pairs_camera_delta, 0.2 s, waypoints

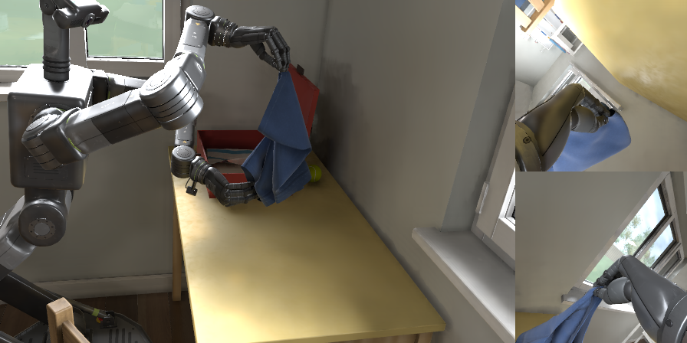R 62 -255 1221, 60 77 23, 78 -50 -38, 0, tips 14 39 125, 22 49 125, 3 49 126, -12 47 122, -28 48 110. L -9 62 1402, 99 2 15, -10 -71 69, 0, tips 15 -40 125, 24 -48 125, 5 -48 126, -13 -47 122, -28 -49 109. Base. Camera 818, 8 -90 -43

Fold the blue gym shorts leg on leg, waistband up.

R: position x=+0 y=+0 z=+0 rotation rx=+0.0 ry=+0.0 rz=-0.1 thumb thumb_x=+4 thumb_y=+30 thumb_z=-13 index index_x=-3 index_y=-16 index_z=-7 middle middle_x=+2 middle_y=-8 middle_z=-4 ring ring_x=+0 ring_y=+0 ring_z=+0 little little_x=+0 little_y=+0 little_z=+0 | L: position x=+0 y=+0 z=+0 thumb thumb_x=+3 thumb_y=-27 thumb_z=-12 index index_x=-5 index_y=+15 index_z=-7 middle middle_x=+0 middle_y=+7 middle_z=-4 ring ring_x=+0 ring_y=-1 ring_z=+0 little little_x=+0 little_y=+0 little_z=+0
